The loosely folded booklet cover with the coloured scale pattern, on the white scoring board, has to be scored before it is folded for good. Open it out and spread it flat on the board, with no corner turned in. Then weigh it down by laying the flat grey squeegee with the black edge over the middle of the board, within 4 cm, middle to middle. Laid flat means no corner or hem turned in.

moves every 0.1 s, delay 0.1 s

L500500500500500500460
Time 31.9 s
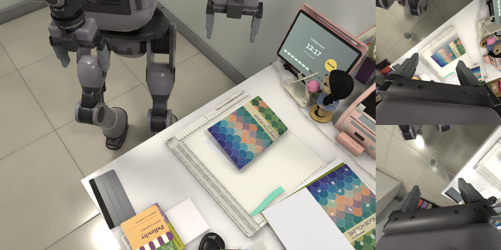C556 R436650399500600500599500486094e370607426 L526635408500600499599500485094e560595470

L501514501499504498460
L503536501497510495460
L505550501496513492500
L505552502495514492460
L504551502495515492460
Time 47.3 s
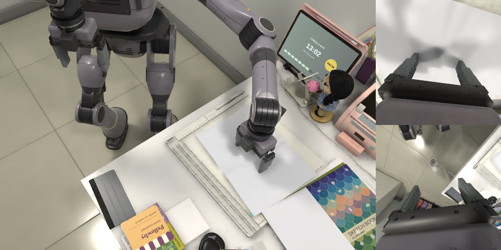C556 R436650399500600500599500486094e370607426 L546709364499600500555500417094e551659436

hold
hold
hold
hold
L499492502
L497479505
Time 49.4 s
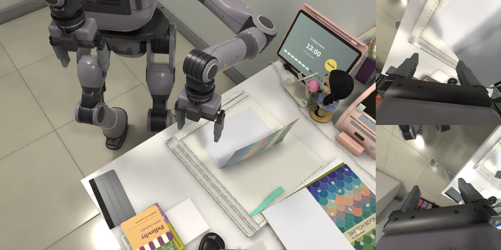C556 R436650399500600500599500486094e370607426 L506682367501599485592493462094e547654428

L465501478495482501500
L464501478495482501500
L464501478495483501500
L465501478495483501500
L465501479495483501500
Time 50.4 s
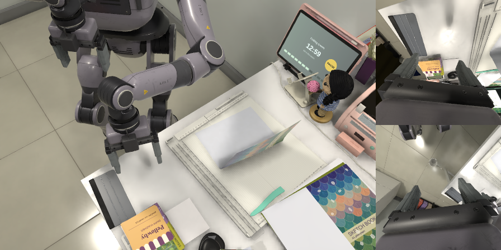C556 R436650399500600500599500486094e370607426 L468685344512596473596496527094e509654408

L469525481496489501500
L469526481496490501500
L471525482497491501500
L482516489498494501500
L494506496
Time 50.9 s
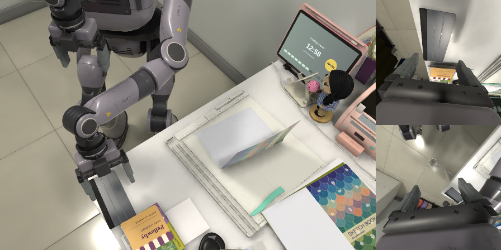C556 R436650399500600500599500486094e370607426 L450698334517594471588499547094e485652407

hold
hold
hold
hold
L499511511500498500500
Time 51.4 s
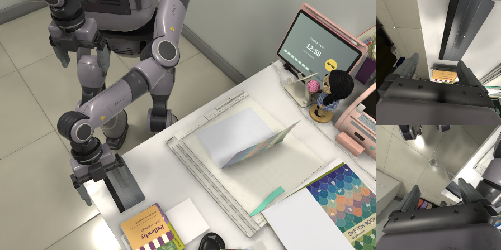C556 R436650399500600500599500486094e370607426 L449699333517594470587500549094e482652407

L497522520500496500500
L498526516
L499522507500499500500
L500517502
L500510500
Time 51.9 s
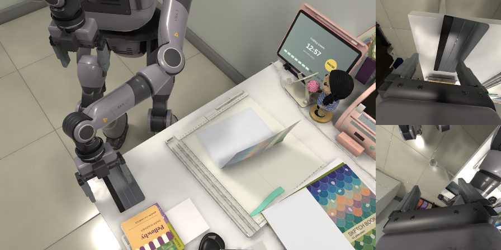C556 R436650399500600500599500486094e370607426 L448709339518594471585500553094e485659409

L500505500
hold
hold
L501493501
L504484502
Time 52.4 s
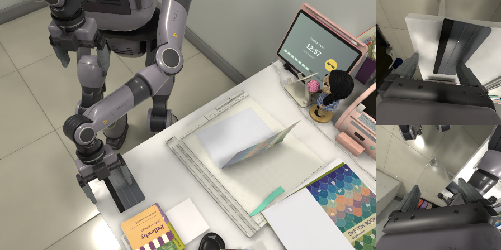C556 R436650399500600500599500486094e370607426 L448711339519594471585499553094e484660410

L513485506
L520495511500499501500
L516508509
L508516504
L502515502
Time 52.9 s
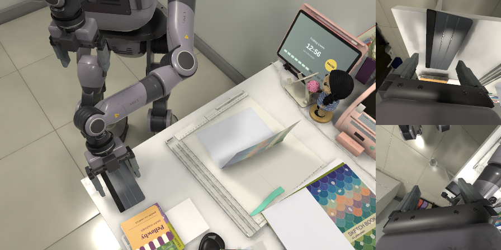C556 R436650399500600500599500486094e370607426 L455707342518594471585500553094e494663410

L501510501
L500504500
hold
hold
L500502500500500499470
L500500500
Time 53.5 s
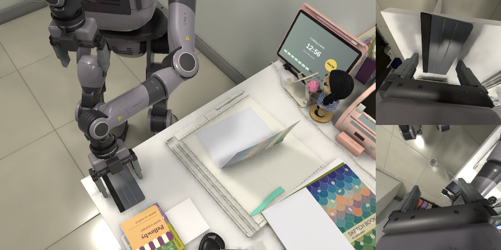C556 R436650399500600500599500486094e370607426 L455711343518594471585501553094e495665411

hold
hold
hold
hold
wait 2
L501482500
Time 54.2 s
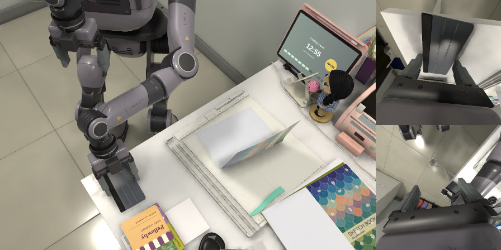C556 R436650399500600500599500486094e370607426 L455711343518594471585500553075e494665411

L504465501e508486493
L514460505
L525465511
L534470515501500500500
L538473518
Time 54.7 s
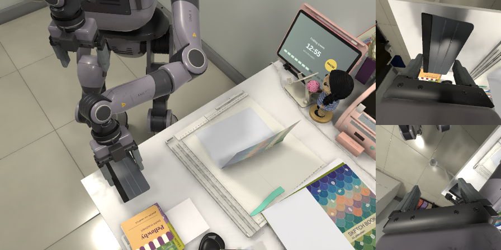C556 R436650399500600500599500486094e370607426 L461696345518594470585500553075e502661409

L539474518501501500500e539495507
L540474517e543485507
L541474517e547475509
L541475519e547470512
L542480519501501500500e546471517
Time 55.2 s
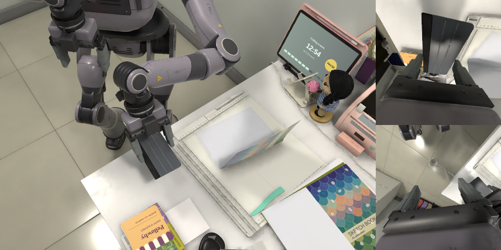C556 R436650399500600500599500486094e370607426 L482681354518594470585500552075e525655413

L544487520e543480523
L546494521e540490529
L546500521e537494533
L546503521501500500500e536491536
L547503521e534491540
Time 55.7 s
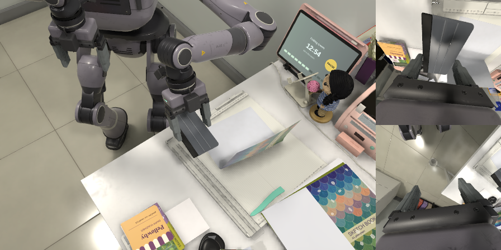C556 R436650399500600500599500486094e370607426 L506675365518594470586500551075e548645427

L547503521501501500500e530487541
L546502521e527484543
L546503521e523483544
L543502519
L526501512
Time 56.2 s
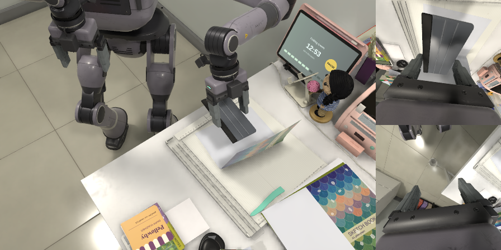C556 R436650399500600500599500486094e370607426 L532676377517594470587500550075e564638450

L509500504
L501500500
hold
L501501498
L506506487500501500500
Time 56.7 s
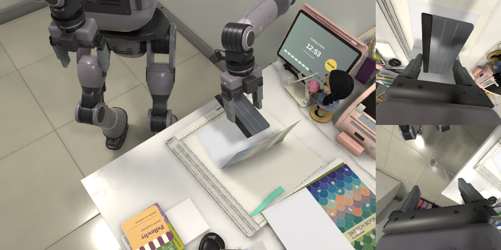C556 R436650399500600500599500486094e370607426 L539676380517594470587500550075e567634456

L511512477500502500500
L513516473
L513519475500501500500
L511526480
L508532486
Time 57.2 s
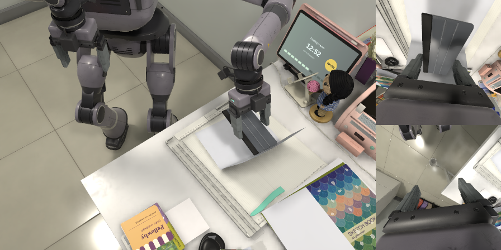C556 R436650399500600500599500486094e370607426 L544683369516594471588500548075e565639450

L505535492
L502536496
L500535499
L500531500
L500525500
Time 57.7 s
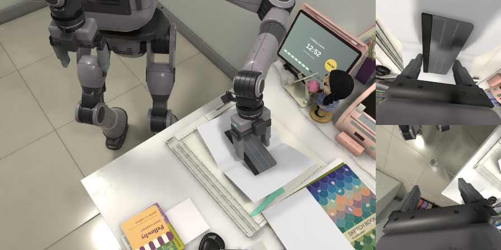C556 R436650399500600500599500486094e370607426 L546702364517594470588500548075e563644447

L500517500
L500509501
hold
hold
hold
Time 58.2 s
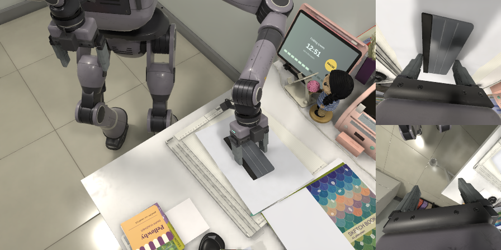C556 R436650399500600500599500486094e370607426 L546708364516594469588501548075e562646447

hold
hold
hold
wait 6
L500483501
L500459501
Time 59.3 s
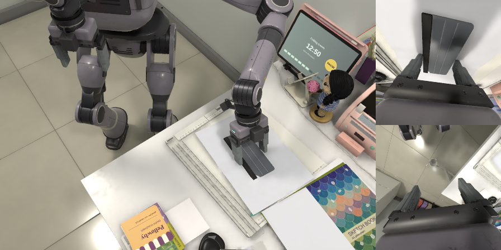C556 R436650399500600500599500486094e370607426 L546708364516594469588501548075e562646447

L500443499
L500445499
L501466499
L500489500
hold
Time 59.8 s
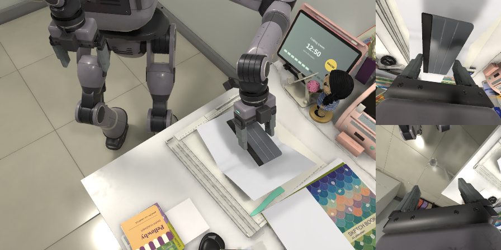C556 R436650399500600500599500486094e370607426 L546685364516594470588500548075e563641447

hold
hold
hold
hold
hold
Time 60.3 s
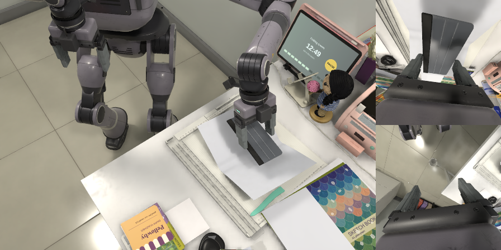C556 R436650399500600500599500486094e370607426 L546685364516594470588500548075e563641447

hold
hold
hold
hold
hold
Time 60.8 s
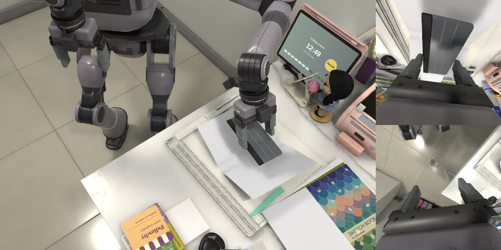C556 R436650399500600500599500486094e370607426 L546685364516594470588500548075e563641447

hold
L504515495
L507531491
L505537494
L502532498
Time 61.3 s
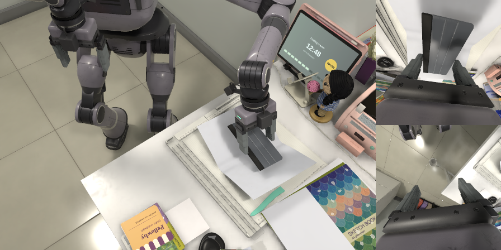C556 R436650399500600500599500486094e370607426 L548692362516594471588500548075e562643446

L500528500
L500526501e499503500
L500522501
L500516500
L499509500
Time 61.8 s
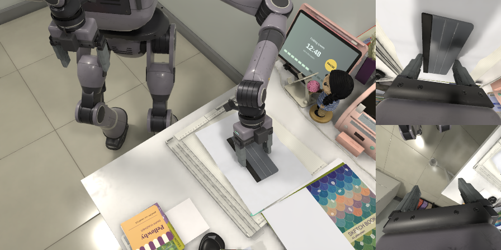C556 R436650399500600500599500486094e370606425 L548707361517594470588500548075e561646446

hold
L500505501
hold
hold
hold
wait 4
